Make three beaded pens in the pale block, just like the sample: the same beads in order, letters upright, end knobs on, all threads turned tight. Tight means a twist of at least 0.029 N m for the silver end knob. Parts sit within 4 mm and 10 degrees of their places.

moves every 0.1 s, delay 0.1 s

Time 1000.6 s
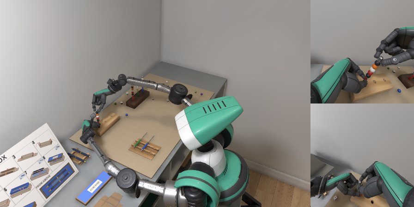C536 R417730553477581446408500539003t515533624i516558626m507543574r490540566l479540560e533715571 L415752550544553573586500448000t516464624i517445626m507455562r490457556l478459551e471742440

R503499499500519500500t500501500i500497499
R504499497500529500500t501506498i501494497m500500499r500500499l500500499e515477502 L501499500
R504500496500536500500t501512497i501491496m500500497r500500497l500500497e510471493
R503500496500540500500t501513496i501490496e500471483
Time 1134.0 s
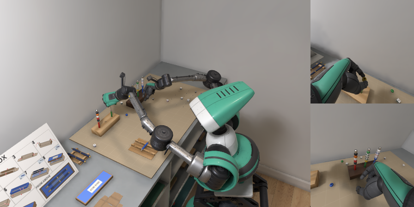C536 R483744605456588484466500594012t515528624i516565625m506543574r490540566l479539560e591720621 L432729576487576564598498521004t516467624i516441626m507456568r490459560l478460555e507716481

L500528499
L501529500
L500524499
L501517500500500499500e498503496
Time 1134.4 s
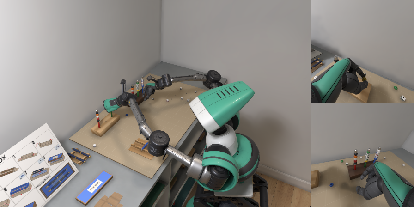C536 R483744605456588484466500594012t515528624i516565625m506543574r490540566l479539560e591720621 L432740576487576564598499522004t516467624i516441626m507456568r490459560l478460555e503722477

L501508500e500499498
Le500501500
hold
hold
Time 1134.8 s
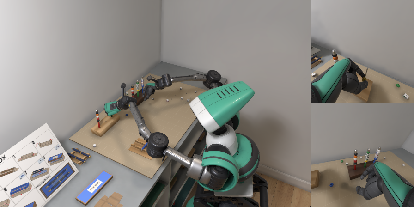C536 R483744605456588484466500594012t515528624i516565625m506543574r490540566l479539560e591720621 L433745576488576564598498522004t516467624i516441626m507456568r490459560l478460555e502723476

Lt500497499i501503499
Lt500499500i500501500
Lt500501500i500499500
R499498499 L500499499t500501500
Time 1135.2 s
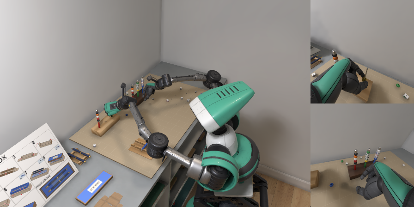C536 R483744605456588484466500594012t515528624i516565625m506543574r490540566l479539560e591720621 L432745576488576564598498522004t516467624i516441626m507456568r490459560l478460555e502723476

R490493495501500498500 L501494494t500502500i500498500
R479487491503499495500 L503488488t500503500i499497500
R469481487505499493500e462469483 L504484479t500504500i499495500m500500501r500500501l500500501
R462478487505499492500e455467476 L506483472m500501503r500500502l500500502
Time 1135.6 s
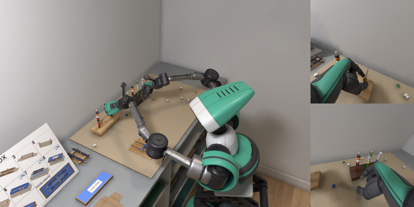C536 R479742603459590485466500594012t515528624i516565625m506543574r490540566l479539560e585715620 L433742574487576564598498522007t516469625i516439626m507456568r490459560l478460555e501722473

R457478489506499491500e450471470 L509485464500500500500t500501500m500502504r500499503
R454482493506499491500e449478466 L511488458m499501504r500500503
R452487501506499491500e449487463 L512490455t499500500l501500502
R453496509506499491500e450496461 L513491454m499500502r500500502
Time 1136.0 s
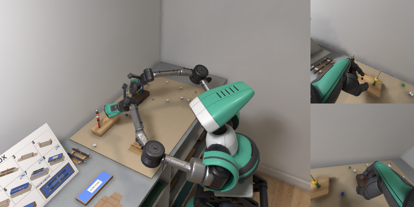C536 R461733599472596492464497593012t515528624i516565625m506543574r490540566l479539560e564703607 L436736559486575564597499522011t516472625i515435626m507457572r490459563l478460556e497718455

R460511518507499490500 L512492455m500499502r500500502
R469523525508499490500 L511491457l500500501e504496457
R483532528507499490500 L510492463r500501501
R495537527507500491500 L510493469r500501501l500501501
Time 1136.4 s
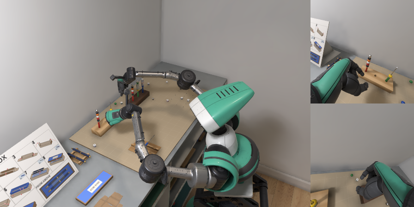C536 R444737606488599501461495592012t515528624i516566625m506543574r490540566l479539560e544705592 L441732540486575564597499522012t515472625i515435626m506456574r490459565l479460558e497717434

R500535524506500493500 L508495477
R502529519504499495500 L505496483
R503522514503499496500 L502498491
R502516510503500497500 L501499497
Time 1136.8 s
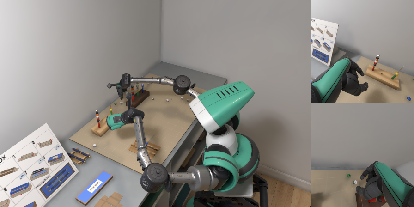C536 R443751616500600508460492591012t515528624i516566625m506543574r490540566l479539560e540712591 L444730529487576564598498522012t515472625i515435626m506456574r490460566l478461559e499718424

R501509505
hold
R501499500500500500500
hold
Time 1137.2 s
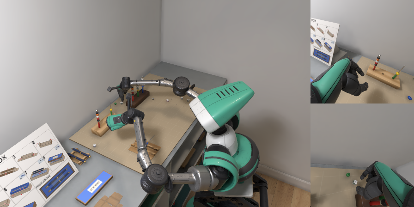C536 R444756619503599511459491591012t515528624i516566625m506543574r490540566l479539560e539714591 L445730528487576564598498522012t515472625i515435626m506456574r490460566l478461559e499718423

hold
hold
R499507505
R497515509
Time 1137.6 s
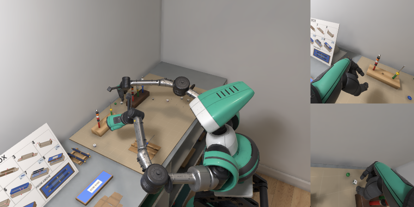C536 R444756619503599511459491591012t515528624i516566625m506543574r490540566l479539560e539714591 L445730528487576564598498522012t515472625i515435626m506456574r490460566l478461559e499718423

R497520508e498508500
R498519505500499500500e499505501
R500515503
R501511502
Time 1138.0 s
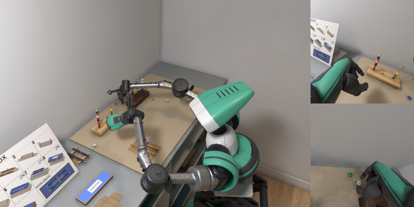C536 R443764622503599511459491591012t515528624i516566625m506543574r490540566l479539560e538717591 L444730528487576564598498522012t515472625i515435626m506456574r490460566l478461559e499718423

R500506500
hold
hold
R500500500
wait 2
Rt500505500i500495500
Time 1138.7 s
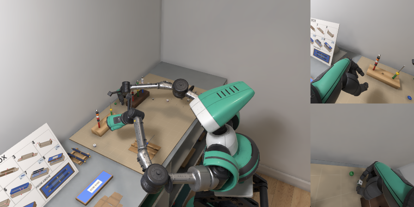C536 R443766622503599511458491591011t515528624i516566625m506543574r490540566l479539560e538718592 L445730528487576564598498522012t515472625i515435626m506456574r490460566l478461559e499718423

R500500501
R499500501t500506500i500495500
Rt500505500i500494500
Rt500505500i500495500
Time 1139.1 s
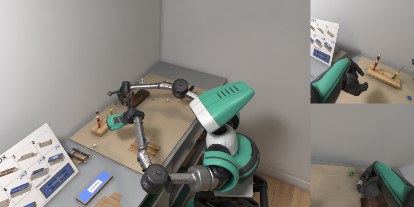C536 R442766623503599511458491591005t514532625i516561626m506543574r490540566l479539560e538718592 L445730528487576564598498522012t515472625i515435626m506456574r490460566l478461559e499718423

R500498500t501506500i500498500
R500490500t501505498i501496498r500500499l500500499
R500481497500499500500t502509497i502491497m500500497r500500497l500500497
R499474488500495500500t501508497i502489496l501500497
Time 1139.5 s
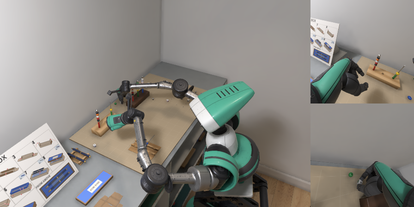C536 R442764622503599511458491590002t515534625i516560626m506543574r490540566l479539560e538718591 L444730528487576564598498522012t515472625i515435626m506456574r490460566l478461559e499718423

R497470478499490499500t501509497m500500497r500500497
R495467470498487498500m500500497r500500497l501501497
R494465463498484498500m500500497e502483492
R494464461498483498500m500500497r500500497e502482490
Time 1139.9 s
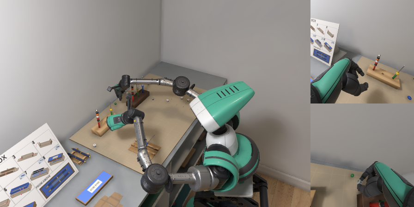C536 R440751612503600509444494583001t515535624i516558625m506544570r490540562l479540556e539713590 L445730528487576564598498522012t515472625i515435626m506456574r490460566l478461559e499718423

R494464461498483499500i501492498m500500497r500500497l500500498
R494463461498483499500
R494465463498483498500m500500497r500501497l500500498
R495469467498485498500
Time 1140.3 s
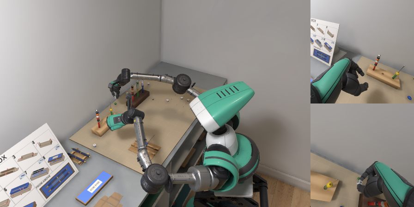C536 R438735595503600508425497566002t515534624i516558626m507544567r490540559l479540554e539706585 L445730528487576564598498522012t515472625i515435626m506456574r490460566l478461559e499718423

R495475472499488499500i501490497m500500497l500501498
R496481479499491500500
R498486485499493500500m500501498r499501499
R500492492
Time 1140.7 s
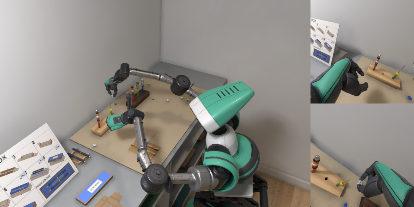C536 R436725584503600507415499552002t515534624i516558626m507544564r490541557l478541552e536703577 L445730528487576564598498522012t515472625i515435626m506456574r490460566l478461559e499718423

R500497498
Rr500501499l500501499
hold
hold
R495502491500499500500
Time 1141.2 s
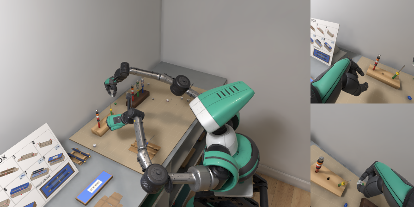C536 R435724582503600506414500550002t515534624i516558626m507545563r490542556l478542551e536703576 L445730528487576564598498522012t515472625i515435626m506456574r490460566l478461559e499718423

R491505484500497500500
R492508485
R495509492500499500500
R498509497
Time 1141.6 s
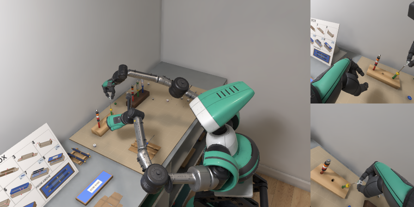C536 R433726578503600506412500548002t515534624i516558626m507545563r490542556l478542551e533704572 L444730528487576564598498522012t515472625i515435626m506456574r490460566l478461559e499718423

R500511499
R501516500e503501512
R501521500e504502514
R500520500e503503511
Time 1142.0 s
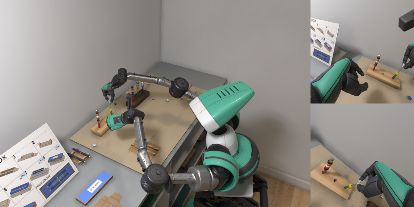C536 R432731577503600506412500548002t515534624i516558626m507545563r490542556l478542551e534706575 L445730528487576564598498522012t515472625i515435626m506456574r490460566l478461559e499718423

R500516500
R501509500
hold
hold
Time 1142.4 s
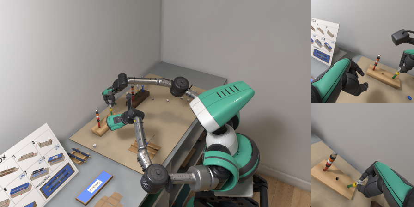C536 R432738577503600506412500548002t515534624i516558626m507545563r490542556l478542551e535707579 L445730528487576564598498522012t515472625i515435626m506456574r490460566l478461559e499717423

hold
hold
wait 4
R501499499e496509503
Re495515503
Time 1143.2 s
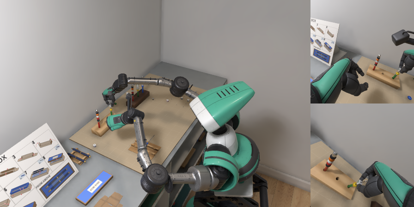C536 R432738577503600506412500548002t515534624i516558626m507545563r490542556l478542551e535707579 L445730528487576564598498522012t515472625i515435626m506456574r490460566l478461559e499717423

Re494515502
Re494517502
Re493520502
Re493521502
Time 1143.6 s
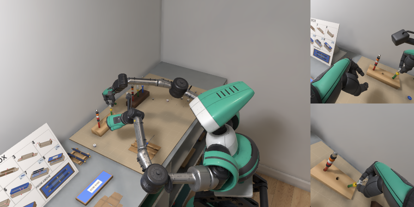C536 R432738576503600506412500548002t515534624i516558626m507545563r490542556l478542551e534709580 L445730528487576564598498522012t515472625i515435626m506456574r490460566l478461559e499718423

Re487537502
R500502503e488532498
Re494515497
Rt500509498m500500499r500501500
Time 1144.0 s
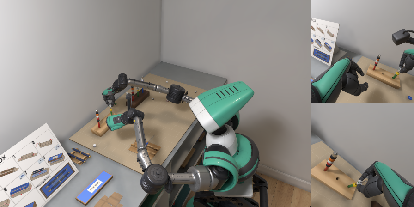C536 R432738577503600506412500548002t515534624i516558626m507545563r490542556l478542551e531720580 L444730528487576564598498522012t515472625i515435626m506456574r490460566l478461559e499718423

hold
hold
hold
Rt500507498i501493498
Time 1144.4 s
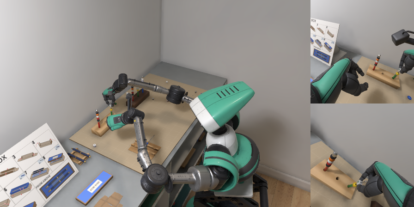C536 R432738577503600506412500548003t514534625i516558626m507545563r490543556l478542551e530721579 L445730528487576564598498522012t515472625i515435626m506456574r490460566l478461559e499718423

Rt500502499i500498499
Rt500499500i500501500
R501498501i500501500
R503493506t501498500i500502500
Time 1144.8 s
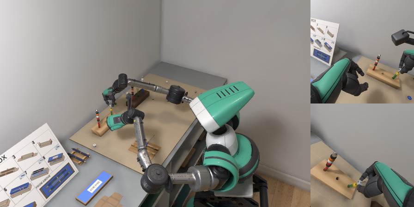C536 R432738576503600506412500548005t513532625i516559626m507545563r490543556l478542550e530721579 L445730528487576564598498522012t515472625i515435626m506456574r490460566l478461559e499718423

R507487512t501498500i500502500
R514484519t500495500i499506500m500500502r500499501l500499501
R522486525499500501500t500496500r500500503l501497503
R533496524496500502500t501498500m500500505r500499505l500499504
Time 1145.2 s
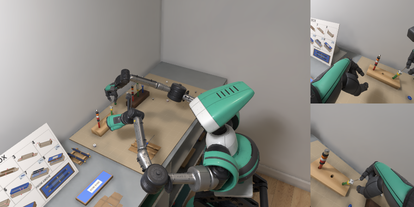C536 R435734581503600506412500548008t514530625i516562626m507545563r490543556l478542551e532720583 L444730528487576564598498522012t515472625i515435626m506456574r490460566l478461559e499718423

R544506520494501503500m500497506r500497505l501498504
R550511518493501503500m500499507r500498505l501499505
R551511518493501503500r500500503l501499504
R551511518493501503500m499501504r500501503
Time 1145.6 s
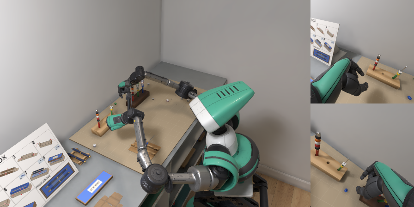C536 R455735591497600498413498549011t515528625i515566626m507543570r490540563l479539557e546728604 L445730528487576564598498522012t515472625i515435626m506456574r490460566l478461559e499718423

R550511518493501503500i500499499r500500502l500500502
R549511521492501503500m500500502
R548511525492500502500r500499501
R546511529492500502500m500500501
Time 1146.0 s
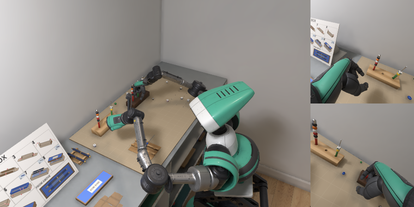C536 R476740600491599488414498550011t515528625i515565625m506543573r490541565l479539559e568736618 L445730528487576564598498522012t515472625i515435626m506456574r490460566l478461559e499718423

R543510532493501503500r500500501
R541509535493501504500
R539508537493501504500
R538508538493501503500
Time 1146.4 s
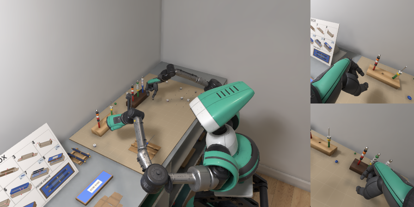C536 R495744614485597478414498552011t515528625i515565625m506543574r490540566l479539559e596737624 L445730528487576564598498522012t515472625i515435626m506456574r490460566l478461559e499718423

R538508538493500503500
R538509539493500504500e548486486
R538508539493501504500
R538508539493501504500
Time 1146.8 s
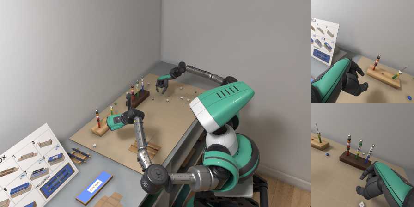C536 R511748630480593469415499552011t515528625i515565625m506543574r490540566l479539559e620730619 L445730528487576564598498522012t515472625i515435626m506456574r490460566l478461559e499718423

R537509539493501504500
R537509538493501504500
R538509538493501503500
R538509538494501503500
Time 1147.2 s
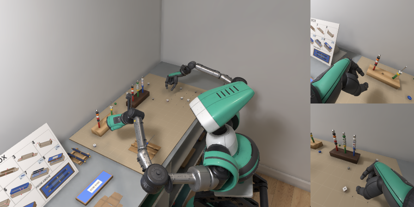C536 R527752646473587460416499554011t515528625i515565625m506543574r490540566l479539559e632727613 L445730528487576564598498522012t515472625i515435626m506456574r490460566l478461559e499718423

R537509538494501503500
R537509537494501504500
R536509536494501504500
R531508531494501503500
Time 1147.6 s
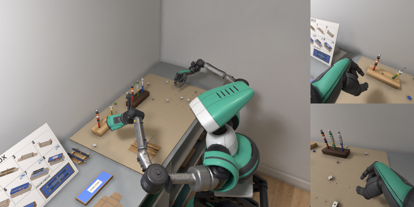C536 R543756663467582452417499555011t515528625i515565625m506543574r490540566l479539559e635729611 L445730528487576564598498522012t515472625i515435626m506456574r490460566l478461559e499718423

R526507526495500502500
R520505520497500501500
R514503514498500501500
R507501507
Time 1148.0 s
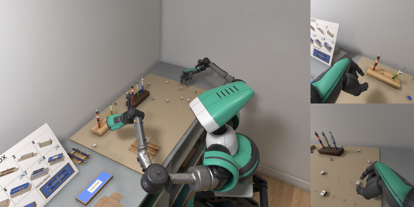C536 R554758673465577447417500556011t515528625i515565625m506543574r490540566l479539559e632731614 L445730528487576564598498522012t515472625i515435626m506456574r490460566l478461559e499718423

hold
R500500500
hold
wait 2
R493505496
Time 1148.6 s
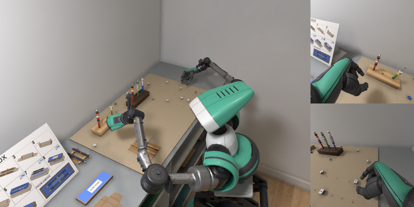C536 R555758675464577447417500556011t515528625i515565625m506543574r490540566l479539559e631732614 L445730528487576564598498522012t515472625i515435626m506456574r490460566l478461559e499718423

R485510493
R484513493
R488515493
R494514495
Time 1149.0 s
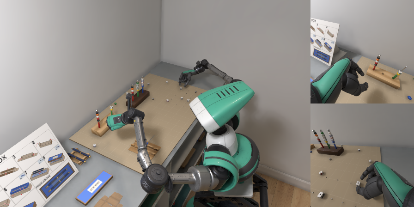C536 R550762672465577447417500555011t515528625i515565625m506543574r490540566l479539559e631732614 L445730528487576564598498522012t515472625i515435626m506456574r490460566l478461559e499718423

R498510497
R499505499
hold
hold
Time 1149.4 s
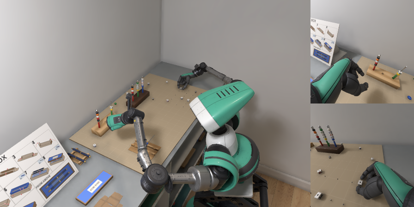C536 R548767671464577447417500556011t516528625i515565625m506543574r490540566l479539559e632732614 L445730528487576564598498522012t515472625i515435626m506456574r490460566l478461559e499718423

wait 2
R500501499499500500500t499506499i500496500
R500500499
hold
Rt500505500i501496500
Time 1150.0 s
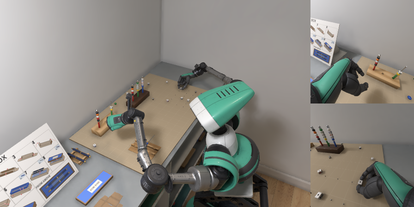C536 R548767671464576446417501556006t515532624i515562625m506543574r490540566l479539559e631732614 L445730528487576564598498522012t515472625i515435626m506456574r490460566l478461559e499718423

Ri501496500
R500498500t500504500
R499491500t500502499i500498499
R497483497t500506498i500494498m500500498r500500498l500501499
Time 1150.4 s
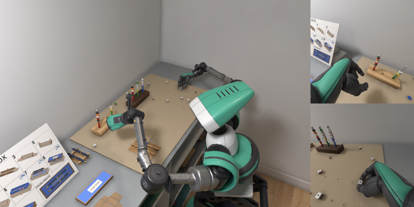C536 R548766671464576446417501556003t515534625i516560626m506543574r490540566l479539559e631732614 L445730528487576564598498522012t515472625i515435626m506456574r490460566l478461559e499718423

R489480488t500504498i500496498m500500497r500500497l501500497
R480481478t500504499
R472483470m500500497r500500497l500500497
R467484465i501496499m500500497
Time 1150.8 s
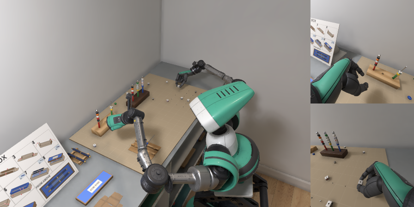C536 R542758664464576446417501556003t515534624i516559625m506544571r490540563l479539557e632731613 L445730528487576564598498522012t515472625i515435626m506456574r490460566l478461559e499718423

R465485463500499500500t501506498i501495499m500500497r500501498e500500500
R465484463t501507498m500500497r500501498l500501499
R464484463i501493498m500500497r500501497l501501498
R464485463t501507498i501492498m500500497
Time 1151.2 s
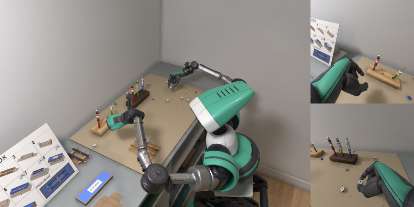C536 R528752650465577446416501555002t515535624i516560625m506544568r490541561l478539555e632730613 L445730528487576564598498522012t515472625i515435626m506456574r490460566l478461559e499718423

R465485463t501506498i501493498m500500497r500501497l500501498
R465484462500499501500t500504499i500496499
R465484462t500503499m500500501r499500500
R464484463r499500502l500500501
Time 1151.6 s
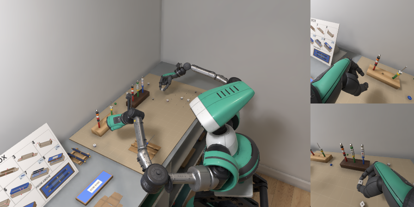C536 R511745632466576446416501554002t515534624i516559625m506544565r490542558l478541553e627729616 L445730528487576564598498522012t515472625i515435626m506456574r490460566l478461559e499718423

R464485463m500500502r500499502
R465485463
R465485462500499500500
R464485463
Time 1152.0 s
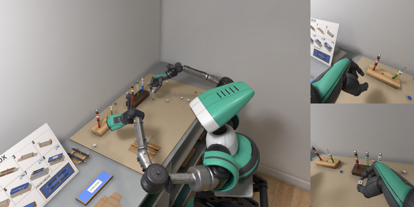C536 R495738615466576445416501554003t515534624i516559625m506544567r490541560l478541554e614732621 L445730528487576564598498522012t515472625i515435626m506456574r490460566l478461559e499718423

R462485465
R460485467t501504499m500500501r500500501l501499501e451506502
R457487470
R455487474
